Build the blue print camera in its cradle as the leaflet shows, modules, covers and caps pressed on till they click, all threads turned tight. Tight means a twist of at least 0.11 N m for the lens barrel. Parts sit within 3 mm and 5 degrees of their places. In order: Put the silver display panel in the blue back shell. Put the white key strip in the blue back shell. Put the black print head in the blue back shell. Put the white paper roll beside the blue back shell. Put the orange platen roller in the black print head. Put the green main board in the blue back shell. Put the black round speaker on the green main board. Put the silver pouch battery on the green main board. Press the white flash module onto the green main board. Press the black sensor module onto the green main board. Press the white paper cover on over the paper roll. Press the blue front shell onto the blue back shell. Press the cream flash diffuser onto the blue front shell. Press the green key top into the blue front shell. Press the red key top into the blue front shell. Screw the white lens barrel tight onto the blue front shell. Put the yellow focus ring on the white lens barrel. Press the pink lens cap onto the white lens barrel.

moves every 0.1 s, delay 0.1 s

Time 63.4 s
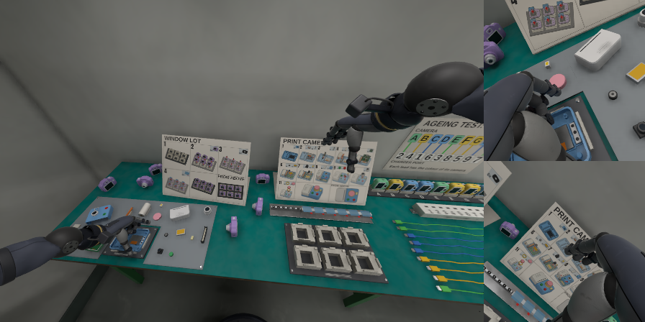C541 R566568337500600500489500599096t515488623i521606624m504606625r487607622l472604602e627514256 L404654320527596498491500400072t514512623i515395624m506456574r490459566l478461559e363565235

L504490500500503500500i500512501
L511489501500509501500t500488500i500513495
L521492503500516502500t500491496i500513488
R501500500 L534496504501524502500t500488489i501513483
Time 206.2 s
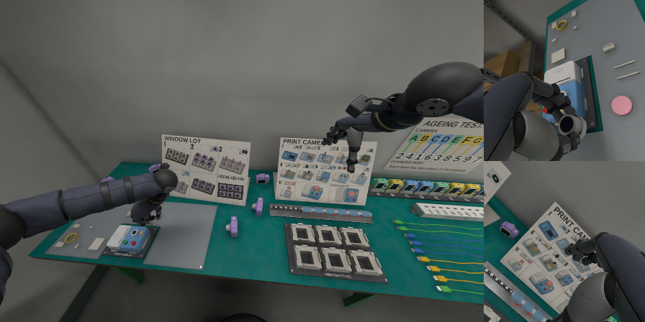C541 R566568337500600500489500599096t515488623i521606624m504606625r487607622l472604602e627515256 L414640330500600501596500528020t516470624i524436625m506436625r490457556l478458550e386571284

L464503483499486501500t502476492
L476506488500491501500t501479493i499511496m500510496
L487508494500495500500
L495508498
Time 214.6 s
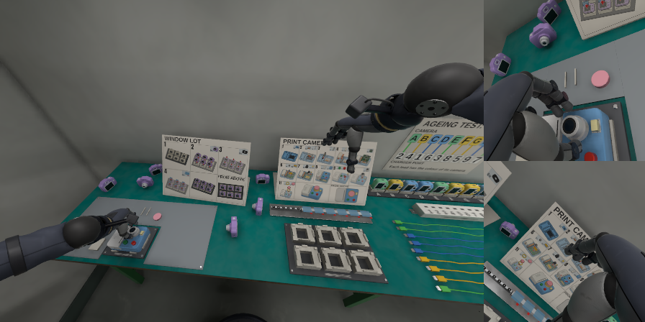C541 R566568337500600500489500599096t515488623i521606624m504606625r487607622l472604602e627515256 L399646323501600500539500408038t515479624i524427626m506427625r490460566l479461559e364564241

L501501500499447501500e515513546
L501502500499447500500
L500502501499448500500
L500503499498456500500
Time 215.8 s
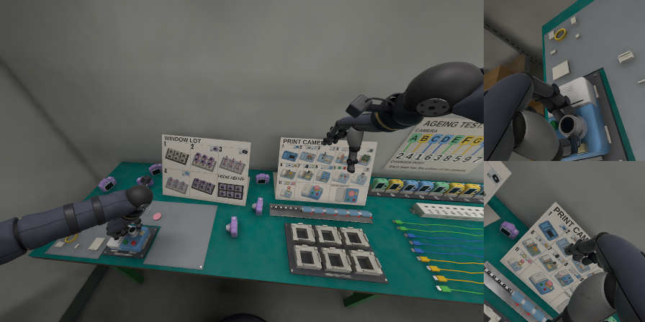C541 R566568337500600500489500599096t515488623i521606624m504606625r487607622l472604602e627515256 L399647323500600500599500514023t515473624i524435626m506435626r490460566l479461559e376574268

Lt501486496i499509497m500507497r500500498l500500498
Lt503475491i498515495m500512494r500500497
Lt503470488i497517494m499515493l501500497
Lr500500497
Li497518494m499516493r500500497l501500497
hold
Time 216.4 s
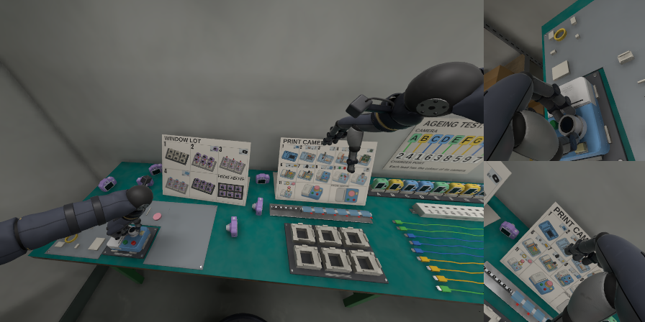C541 R566568337500600500489500599096t515488623i521606624m504606625r487607622l472604602e627515256 L399647323500600500599500514019t515470624i524436626m506436625r490460563l480461557e376574268

Lr500500497l500500498
Ll500500498
L500501500500509500500t503474490i496516494m500514494r500499497l500500498
R500500500 L499502500500521500500t503475491i496515495l500499498
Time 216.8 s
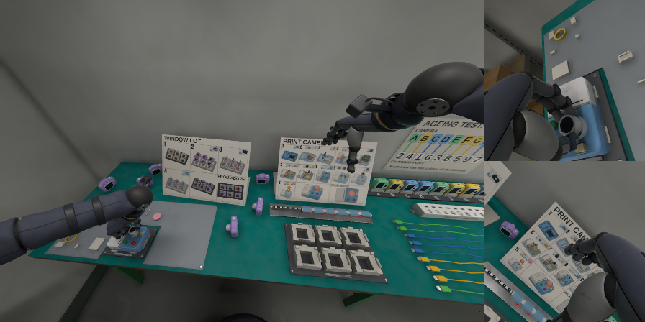C541 R566568337500600500489500599096t515488623i521606624m504606625r487607622l472604602e627515256 L399647323500600500599500512019t515470624i525437626m506436625r491460559l479461554e376574268

L499502500500534500500t503476491
L500502500500546500500t503476492i498514495m500512495r499499499
R499500500 L500502500500552499500t503477492r499499499l500499499
L500502500500553499500e482483458
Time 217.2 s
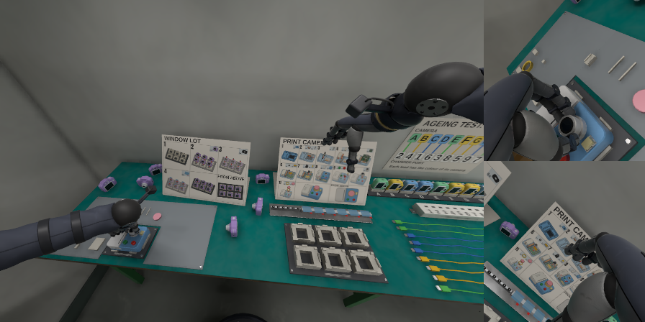C541 R566568337500600500489500599096t515488623i521606624m504606625r487607622l472604602e627515256 L399647323500600500590500457020t515471624i524437626m506436625r490459557l479460552e370571260

L500502500500553500500i498513496r500499499l500499499
L500502500500553500500
L500502499501548500500
L500502499501541499500e496488481
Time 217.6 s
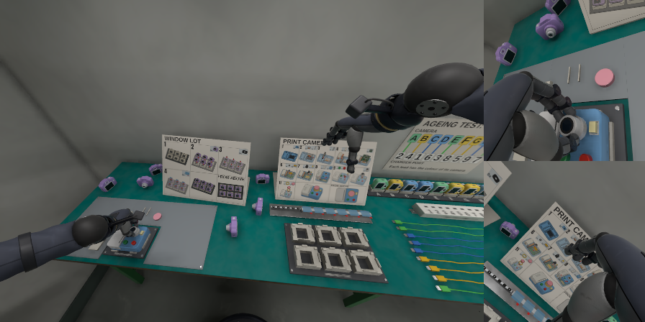C541 R566568337500600500489500599096t515488623i521606624m504606625r487607622l472604602e627515256 L399647323499600499532500405020t515471624i525437625m507436625r490458556l478459551e364565243

L500502499500536499500
L500502500500531499500
L499502499500525500500
L499502499500522500500
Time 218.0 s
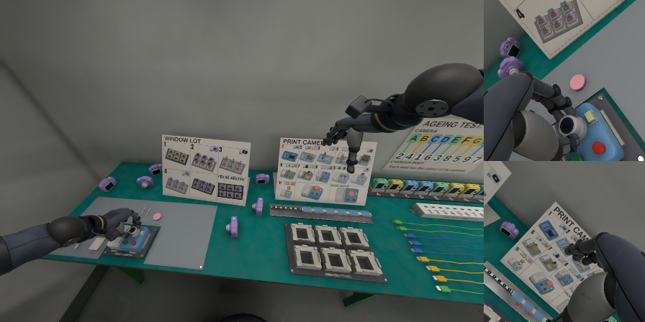C541 R566568337500600500489500599096t515488623i521606624m504606625r487607622l472604602e627515256 L399647323500600500482500402020t515471624i525437626m506437625r490458556l478459551e363560236

L499502499500522500500
L499502499500522500500
L499502500500523500500
L499502500499524500500
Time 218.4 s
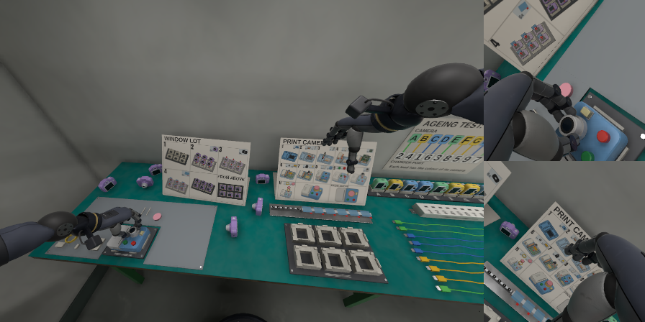C541 R566568337500600500489500599096t515488623i521606624m504606625r487607622l472604602e627515256 L398647323499600500451500413020t516471624i525437626m507437625r490458556l478459551e363559237

L499502500499525499500t503477492m499510496r500499499l500499500e502509508
L499502500500526499500
L499502500500534500500
L499502500500545500500
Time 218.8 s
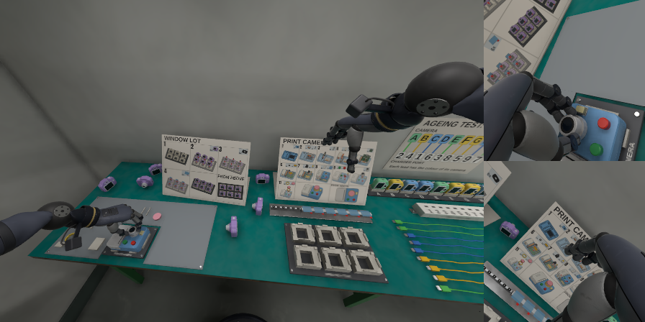C541 R566568337500600500489500599096t515488623i521606624m504606625r487607622l472604602e627515256 L398647323500600500421500439019t516471624i525437626m506437625r490457556l478458551e363562241

L500502500500551500500
L500502501499553500500
L500502501499553500500
L500502501499553500500
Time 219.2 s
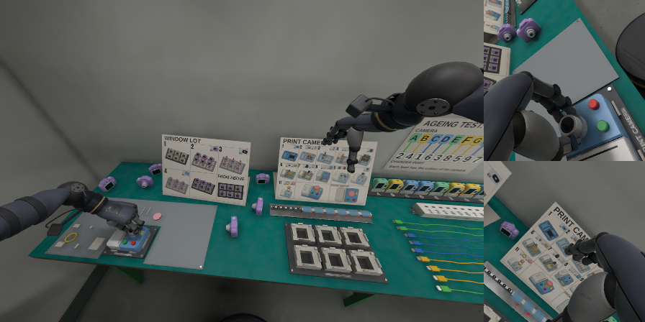C541 R566568337500600500489500599096t515488623i521606624m504606625r487607622l472604602e627515256 L398647323500600500401500512019t517471624i525437626m506437625r490457556l478458551e368567256

L500502501499553500500e523504540
L500502501500553500500t500478492i497514495
L501502501500554501500e521496532
R500500500 L501502501499553501500
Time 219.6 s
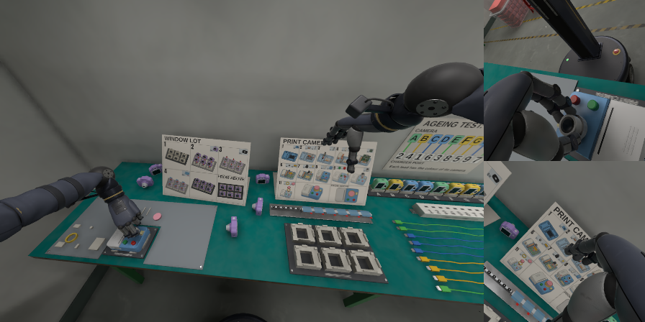C541 R566568337500600500489500599096t515488623i521606624m504606625r487607622l472604602e627515256 L398647323501600501440500580019t517471624i525437626m506437625r490457556l478458551e377570273

L500502501499545501500
L500501501500534501500t500480494i497512496m500509497e508495511
L501500501500521500500t500491498i498506499m500504499
L500499501t500501500i500499500m500500499
